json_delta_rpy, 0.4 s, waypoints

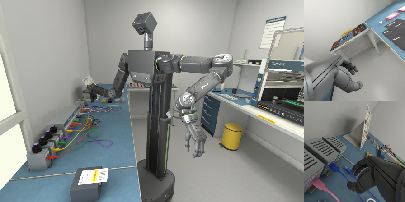R 180 -684 889, 8 -6 -100, -57 -82 1, 22, tips 13 23 104, 20 57 105, 5 58 105, -8 34 55, -18 33 49. L 360 559 1032, 8 -2 -100, -29 -96 0, 26, tips 13 -20 104, 20 -59 106, 5 -59 105, -8 -34 56, -18 -33 50. Base. Camera 830 767 1394, -70 -64 -31, -68 73 4

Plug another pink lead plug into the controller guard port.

{"right": {"position": {"x": 15.8, "y": 57.3, "z": -8.6}, "rotation": {"roll": 0.9, "pitch": 0.0, "yaw": 2.8}, "grip": 0.32, "thumb": {"thumb_x": 0.1, "thumb_y": -2.6, "thumb_z": 1.0}, "index": {"index_x": 0.0, "index_y": 1.0, "index_z": 0.0}, "middle": {"middle_x": -0.2, "middle_y": 0.9, "middle_z": 0.9}, "ring": {"ring_x": 0.0, "ring_y": 0.0, "ring_z": 0.9}, "little": {"little_x": 0.1, "little_y": 0.0, "little_z": 0.5}}, "left": {"position": {"x": 0.3, "y": 0.4, "z": -0.4}}}
